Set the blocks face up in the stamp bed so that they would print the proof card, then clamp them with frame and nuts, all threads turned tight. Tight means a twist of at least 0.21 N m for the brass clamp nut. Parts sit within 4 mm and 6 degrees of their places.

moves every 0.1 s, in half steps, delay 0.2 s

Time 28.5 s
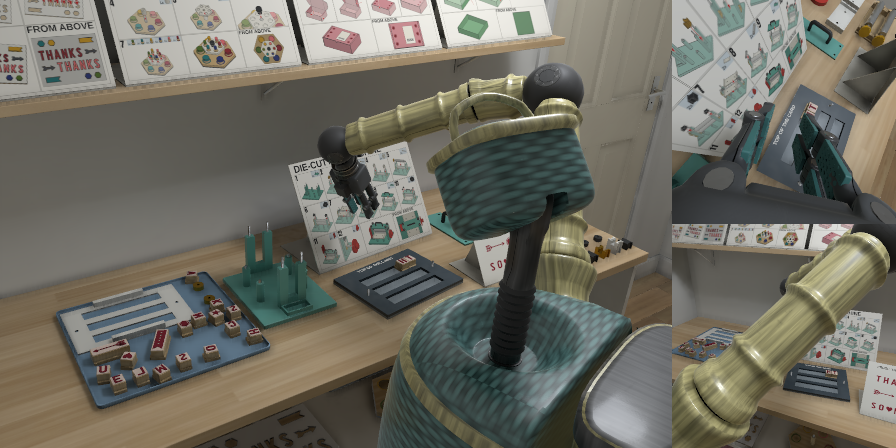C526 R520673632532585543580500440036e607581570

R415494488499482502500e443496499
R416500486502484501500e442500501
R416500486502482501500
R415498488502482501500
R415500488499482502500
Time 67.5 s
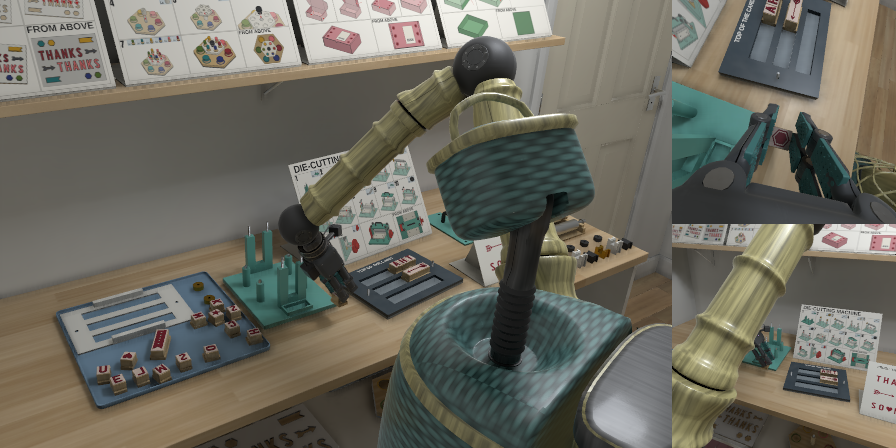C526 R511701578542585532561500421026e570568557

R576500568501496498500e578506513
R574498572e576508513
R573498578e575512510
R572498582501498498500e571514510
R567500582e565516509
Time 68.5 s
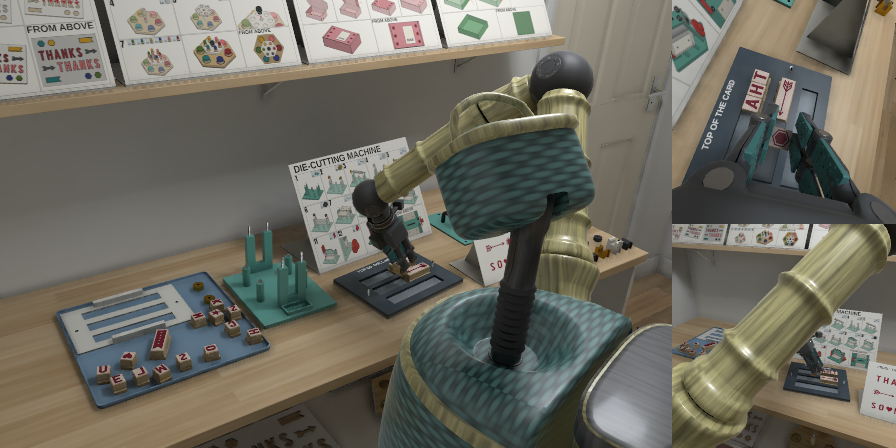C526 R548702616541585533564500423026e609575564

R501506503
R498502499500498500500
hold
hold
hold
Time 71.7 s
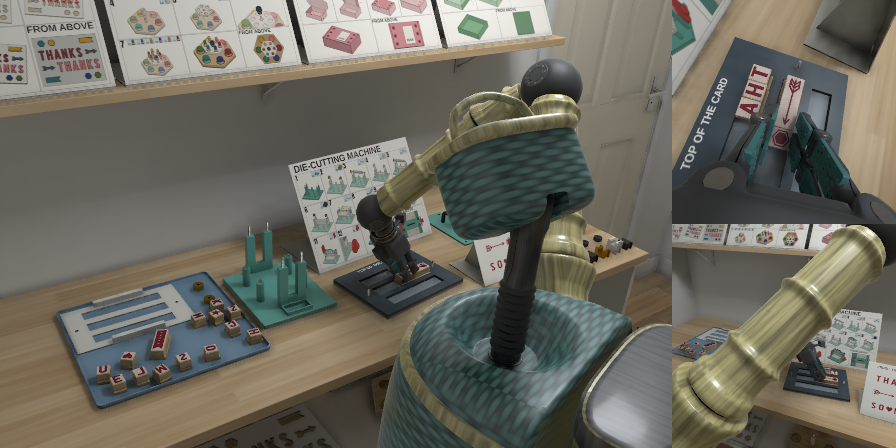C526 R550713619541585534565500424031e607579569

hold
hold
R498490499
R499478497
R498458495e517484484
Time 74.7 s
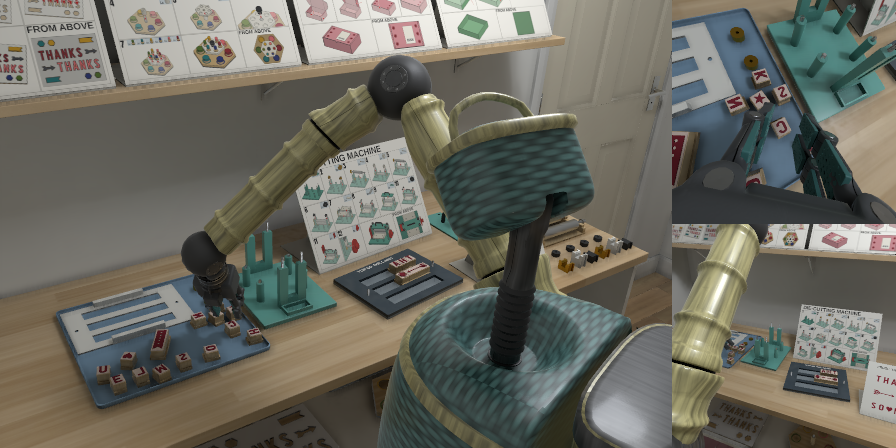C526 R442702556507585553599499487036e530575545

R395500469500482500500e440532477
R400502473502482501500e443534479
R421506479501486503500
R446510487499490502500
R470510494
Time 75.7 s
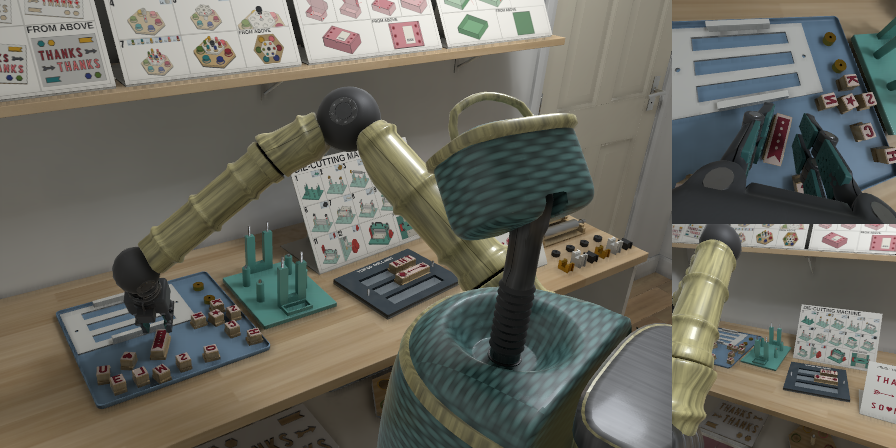C526 R409705546496585553600500508036e508588536

hold
hold
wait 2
R501510498
R502520496
R501530498
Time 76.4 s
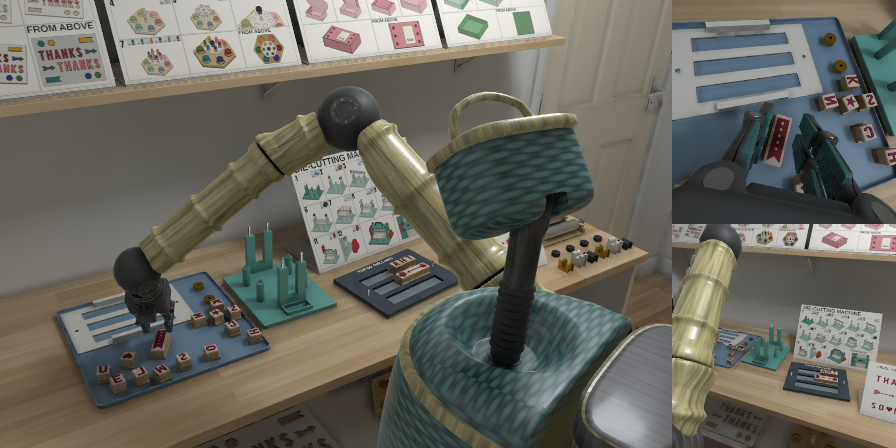C526 R409705546495585553600500508036e508587536

R502532501e490518506
R503526499
R501518498
R499510497
hold
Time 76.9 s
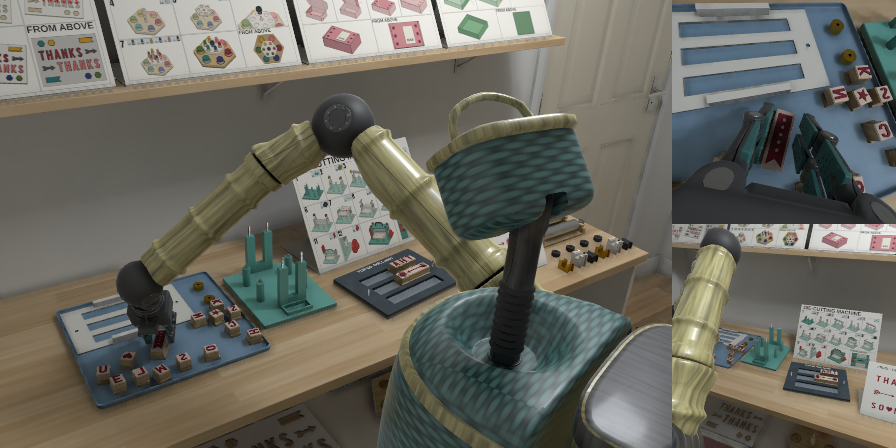C526 R409713546495585553600500508036e505591537

R500500500
R500500500500500500464
R500498500
hold
hold
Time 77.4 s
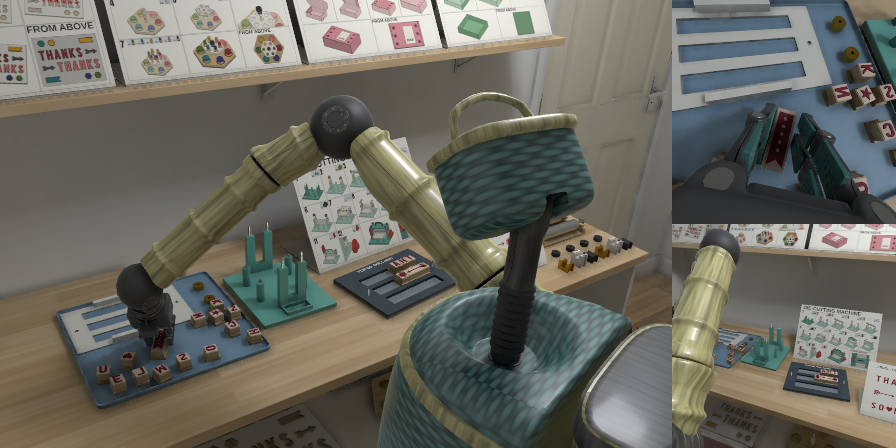C526 R409714546495585553600500508026e505592537

R500500500
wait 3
R500492500
R500484500
R501468498
R503456499e519480502
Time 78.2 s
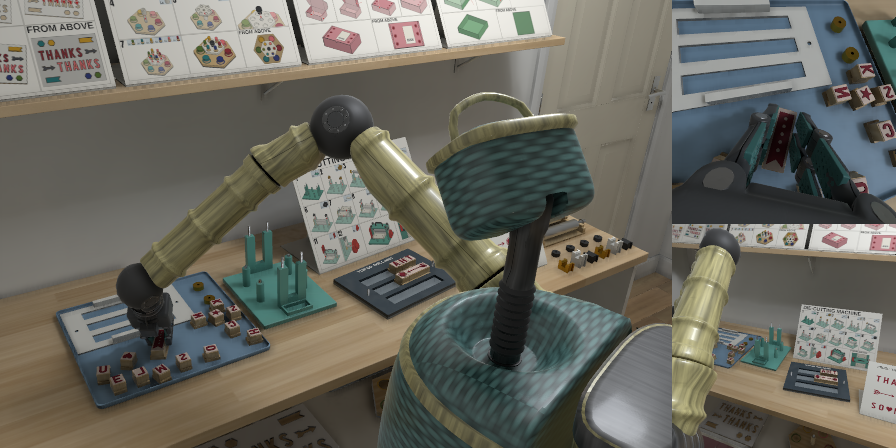C526 R409713546495585553600500508026e505591537

R506450501e522478504
R513454504500504500500e523476502
R532470507500508500500e529474505
R557486510500510500500e535474510
R580494519500514500500e546470516
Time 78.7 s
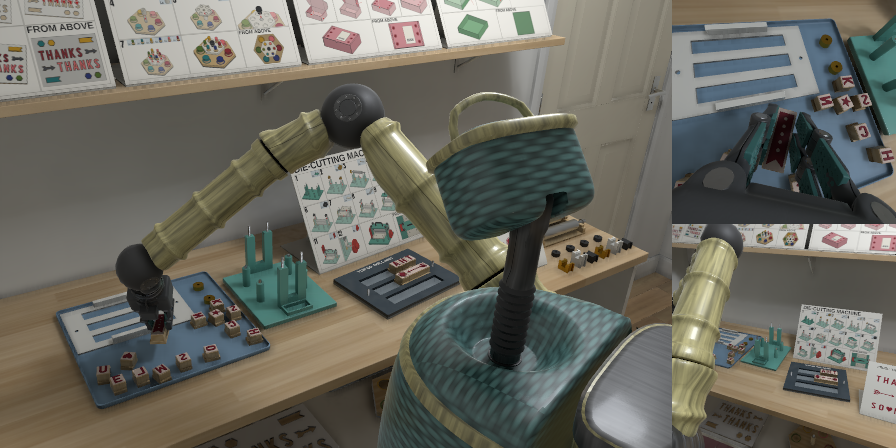C526 R411702546496585553600501507026e510586537

R599498526499518497500e552468521
R606498529499522497500e558468522
R608500530501522498500e560472523
R608500535501522498500e564474524
R607500536498522499500e566476525
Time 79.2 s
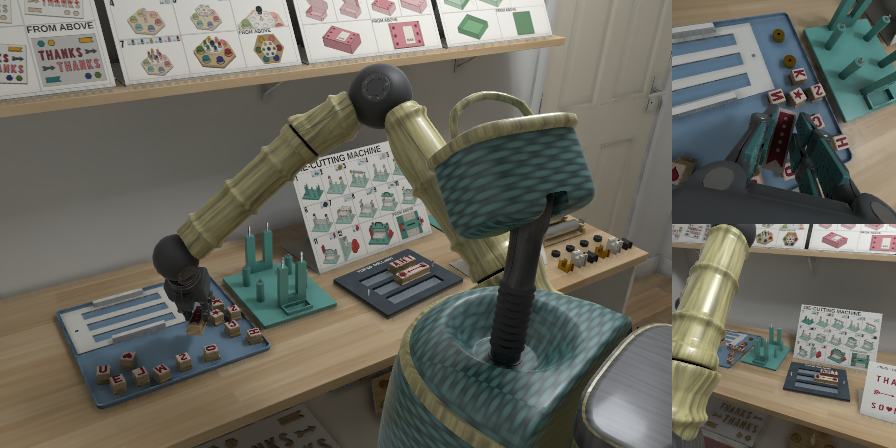C526 R433700551503585553600501493026e523577541

R604500537498522499500e566480525
R605500540501522498500e566482523
R602500541501522498500e566484523
R601498545499522497500e569486523
R599498548499522497500e571488523
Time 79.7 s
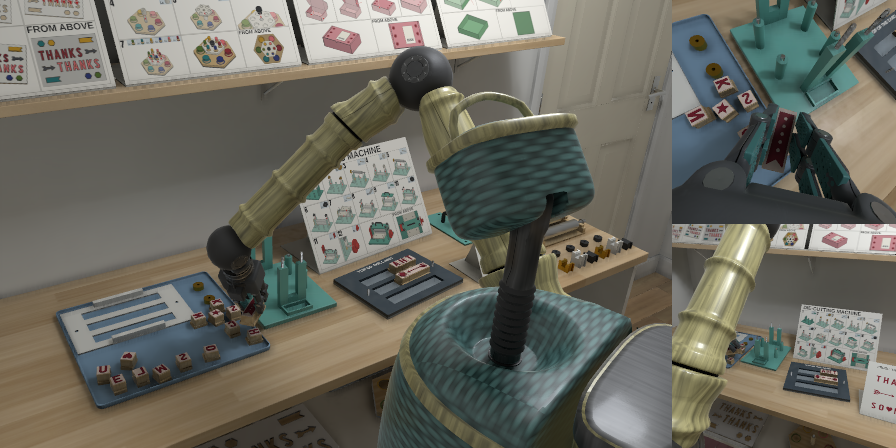C526 R462701562513585551596501474026e542571548

R601500549501522498500e573492524
R597500552500522500500e572494522
R596500554500522500500e574496521
R594498554501522498500e573500520
R594498559501520498500e574502518
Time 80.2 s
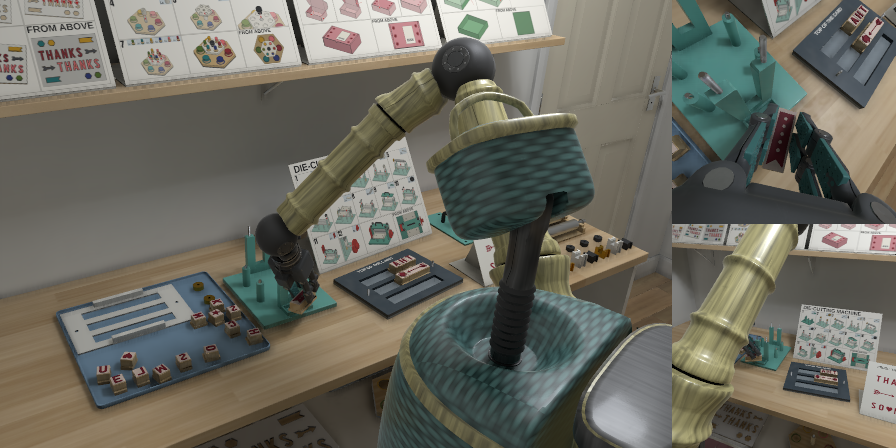C526 R489701575523585547589500455026e562568555

R591498560501520498500e574504518
R592498562501522498500e574506516
R591500564501522498500e571508514
R588500567501520498500e570510512
R583500567501520498500e565512512
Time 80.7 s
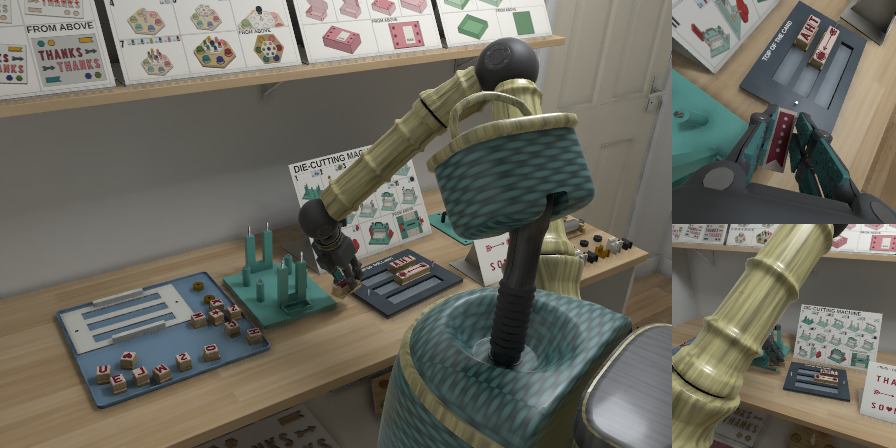C526 R515701591532585541579500438026e584569560

R576500564503520499500e557514510
R560504551503516499500
R542508536501510498500
R521508521
R507508508
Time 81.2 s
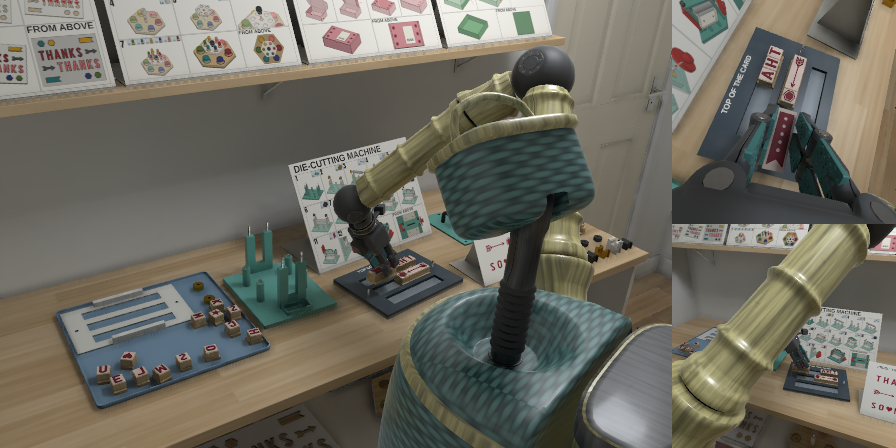C526 R537702607539585535566500425026e601573563

R502506501
hold
hold
hold
R498500499
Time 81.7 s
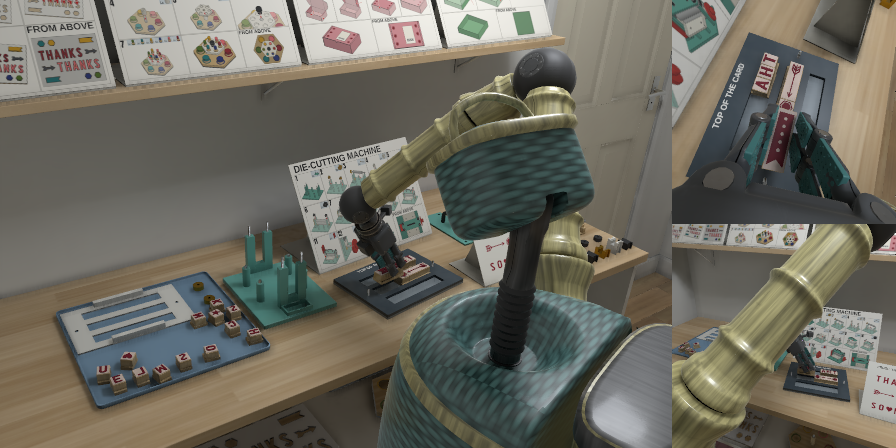C526 R540704610541585534565500424026e601573564

hold
hold
hold
R500506500506502505500
R500512500511502510500e510502503
R502520496513500511500e512504503
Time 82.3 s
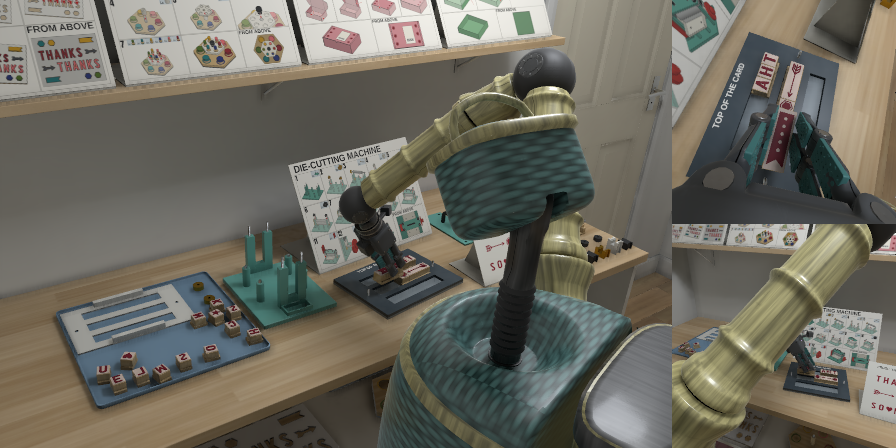C526 R540704611540585535565501424026e601574564

R504526497514500511500
R505526498511500510500
R504518497506498505500
R504510495
R504506495498500499500
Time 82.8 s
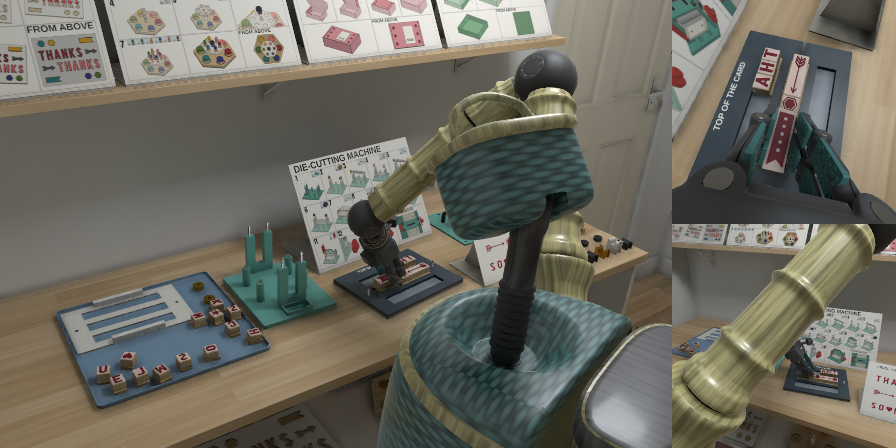C526 R540710610533584544564515424026e602574565

R500506500492502494500
R497508505486500487500
R495508506485500486500e477516515
R496508505487500489500
R499504502492500494500
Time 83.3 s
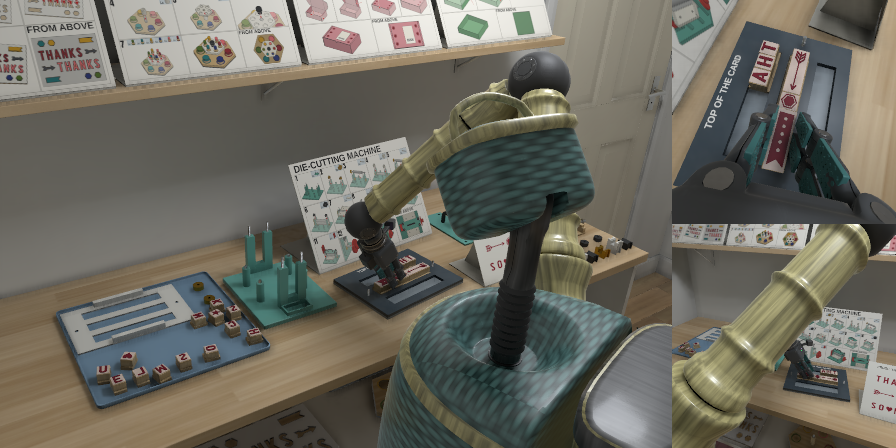C526 R540712610537585538564506424026e600576566

hold
hold
R502500501500500500510
hold
hold
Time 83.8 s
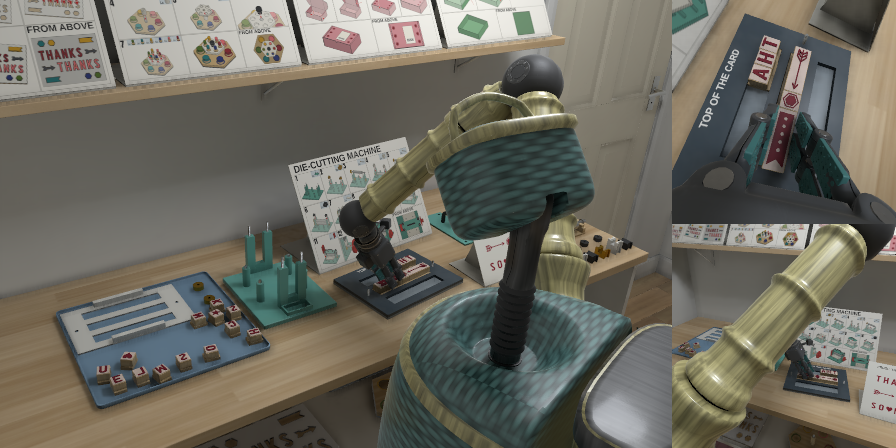C526 R540713611540585534564500423026e597578568

hold
hold
hold
R498490499
R499478497
R498458495
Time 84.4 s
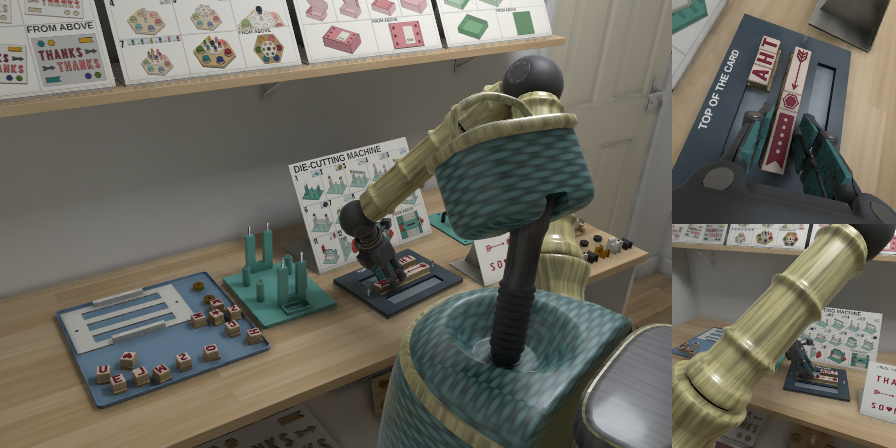C526 R540713611541585534564500423036e597578568

R494446486e518476477
R483456467e503478479
R470478448500502500495e479480483
R454492431e456482485
R444498419501504498500e440484486
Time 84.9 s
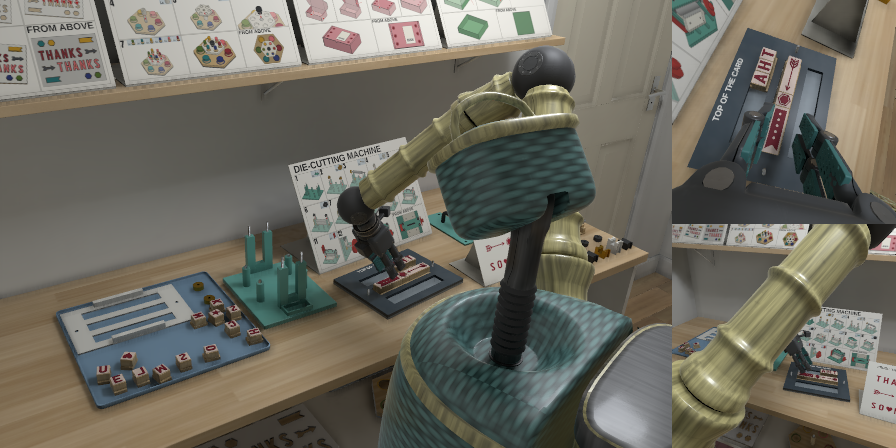C526 R537703606540585534564500423035e600573564

R437498418500504500500e431486486
R433500423498504499500e427490486
R428500429498504499500e424494487
R425500439500506500500e426498488
R423500447
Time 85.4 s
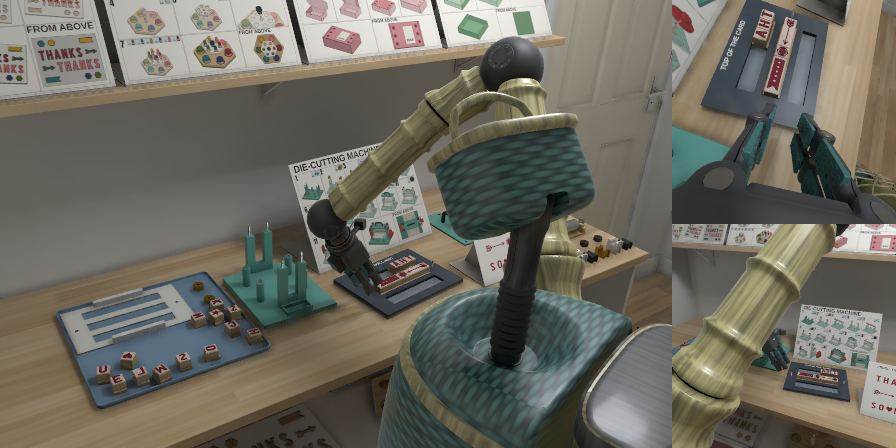C526 R521702585542584533562500421031e583568559

R421502453499504502500
R416500462499504502500e427510489
R413500469497504501500e430516493
R410500479497504501500e427518491
R409500487500504500500e427520489
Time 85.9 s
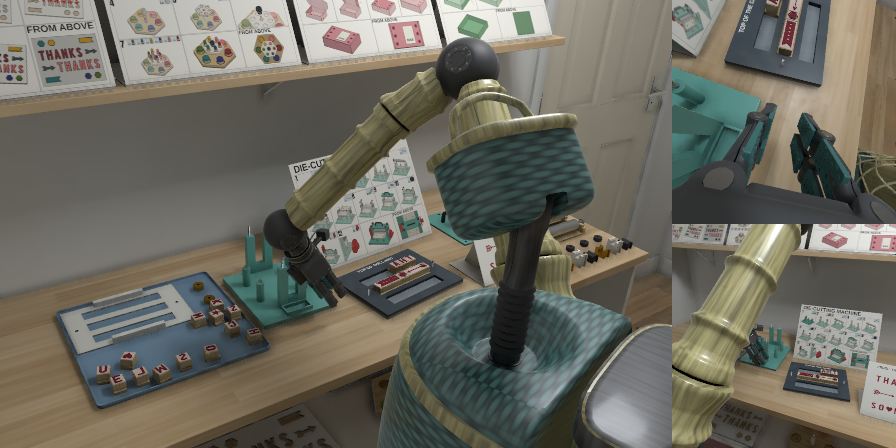C526 R499702572543584532559500419031e562568555

R406500492500504500500e429524490
R407502499499504502500e431528491
R403500508501504503500e430532493
R397500515e430538493
R398502522500502500500e430542493
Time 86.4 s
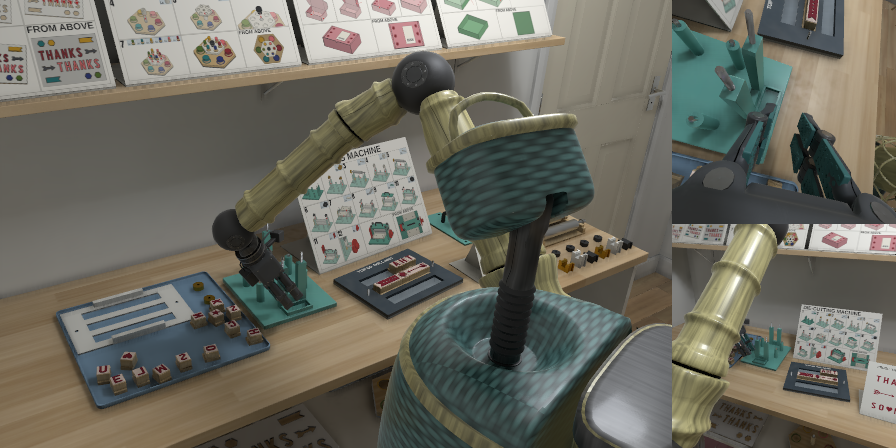C526 R474702570545585529555500417031e542574552

R405504525500504500500e434544494
R425506526e448538497
R447510521
R472512513
R488512505
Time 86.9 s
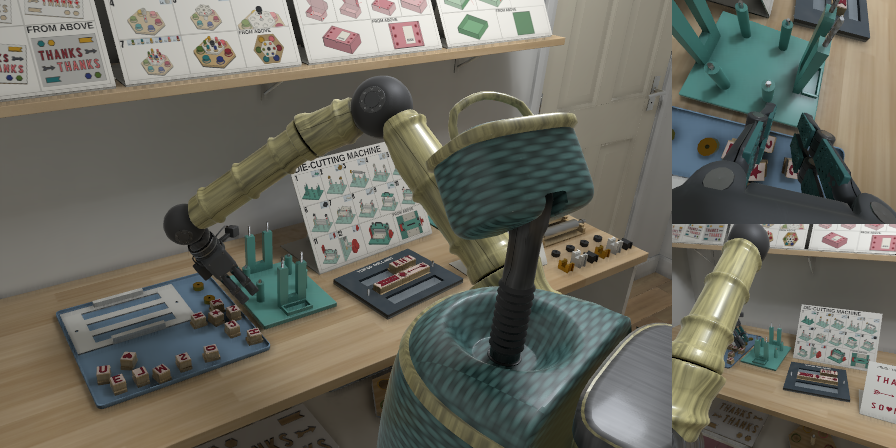C526 R449703575546585528553499415031e524586551

R499508502
R502502501
R500500500
hold
hold
hold
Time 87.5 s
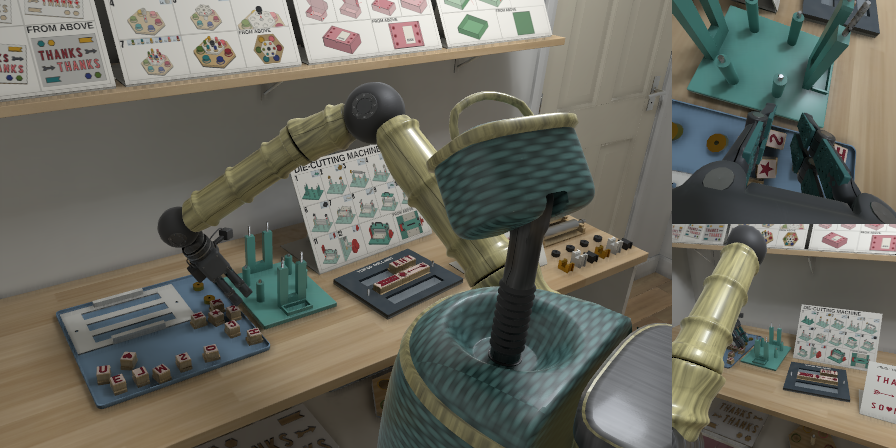C526 R447705577545585528553500415031e520589550

hold
R500508500
R498520499500498500500
R498530499
R498532499
R500526500
R500518500
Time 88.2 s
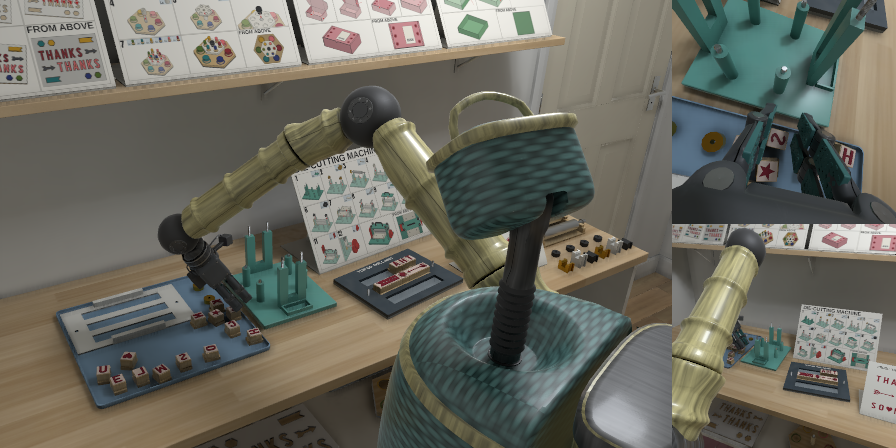C526 R447710577545585529554500416031e518591551

R500508500e501508507
hold
R500500500
hold
R500500500500498500469
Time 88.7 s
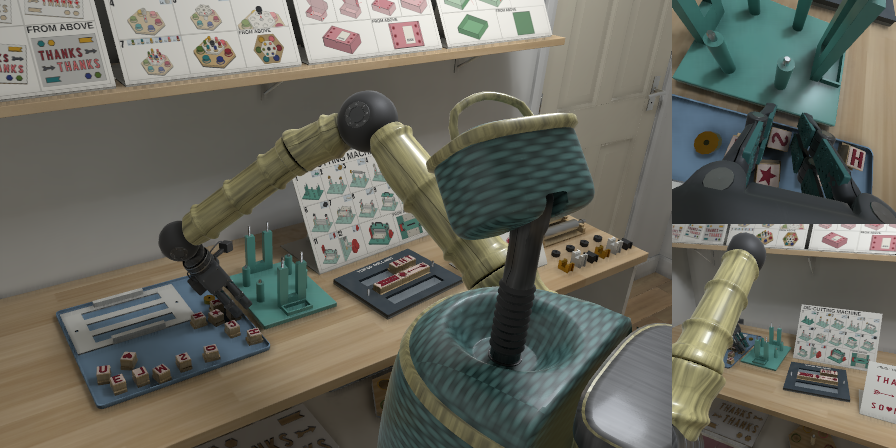C526 R447714577545585529554500416031e517593552

R500500500
hold
hold
hold
hold
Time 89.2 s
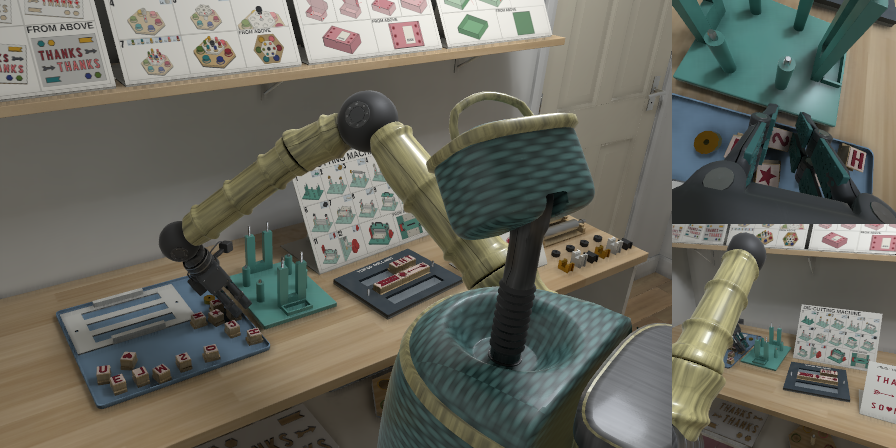C526 R446714577545585529554500416026e517593552

R501492498
R501484498
R500468500
R500458500
R504454495
R513458491e524474496
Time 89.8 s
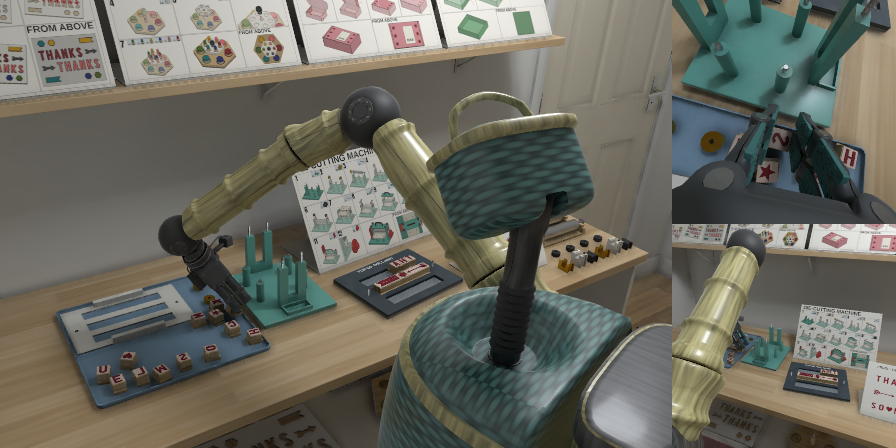C526 R446709577544585529555500416026e518591551

R531470482e533470501
R554486471e540466500
R577494460e552458499
R593498454500498500500e560454500
R599498457e564456500
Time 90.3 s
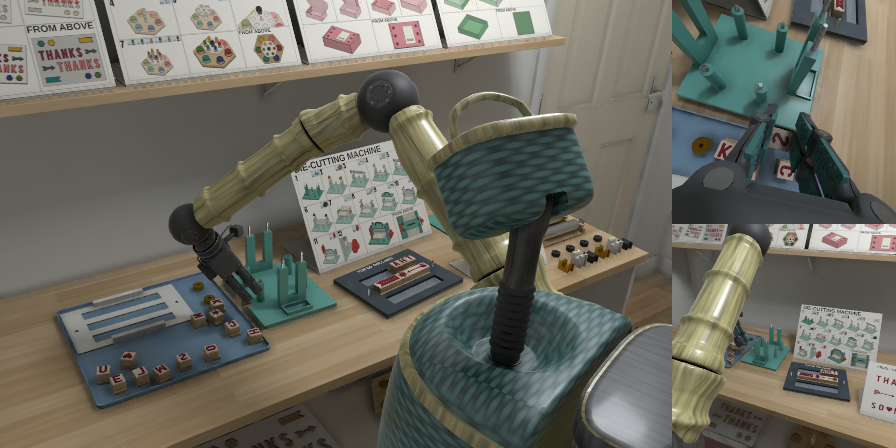C526 R456701572544585529555501416026e526583550

R599498461498498499500e564460500
R597500465e564466502
R596498471e563468504
R593498478499498497500e563474504
R592498485e565476503
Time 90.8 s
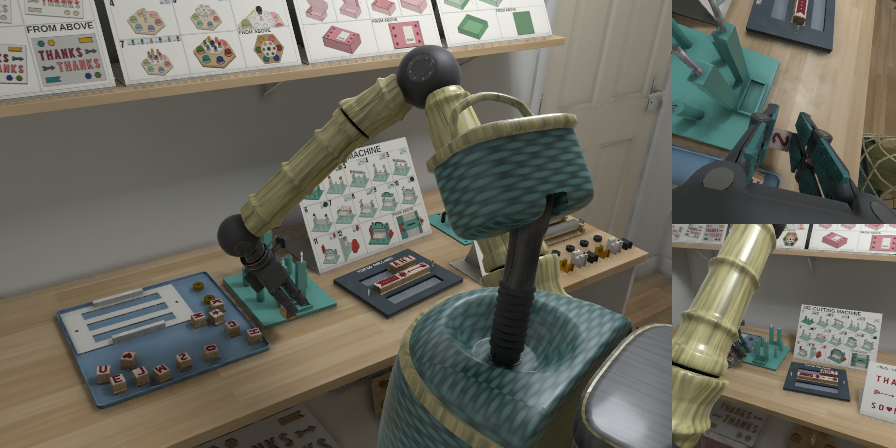C526 R482701561543585531557501418026e544571549

R591500491500498500500e567478504
R588500498e566482506
R583500503e565486507
R581500508499498497500e568488506
R580498514e568490506
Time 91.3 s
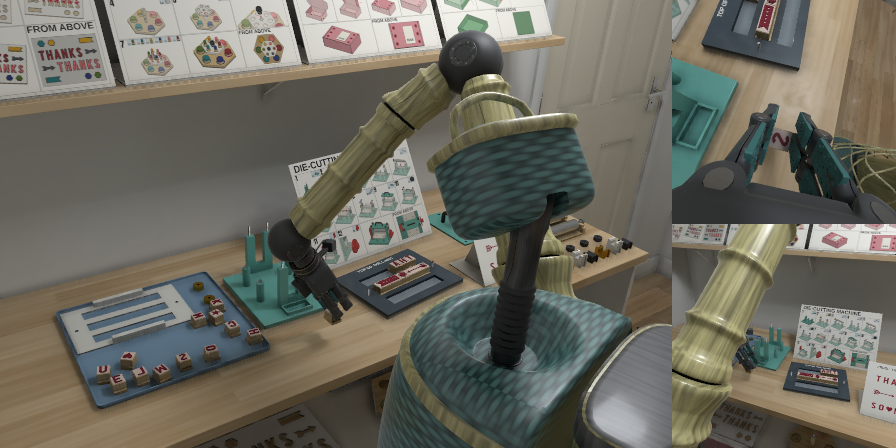C526 R507701559542585531558501419026e562564550

R579498521501498498500e572494508
R575498528500498500500
R573500533500498500500
R570500539501498498500e573502506
R568498544501498498500e574506507
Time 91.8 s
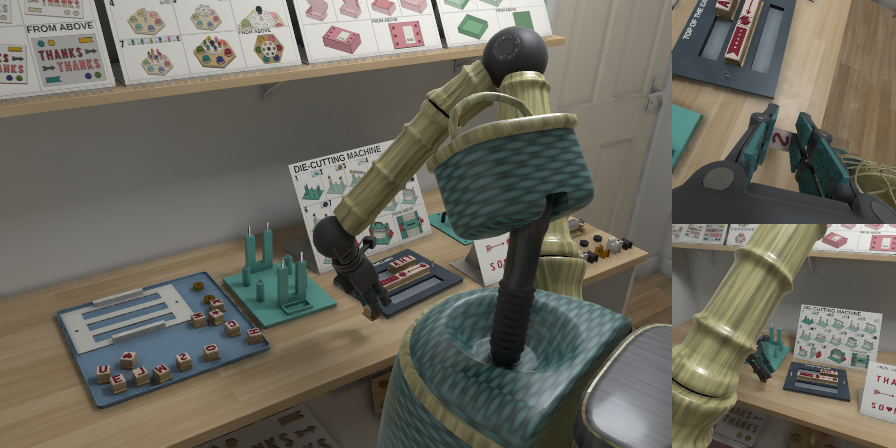C526 R529701564542585531560500420026e583562553

R566498552501498498500e575508505
R565498558e574510503
R562498566503496499500e571512501
R557498570e566512501
R556498576e562514501
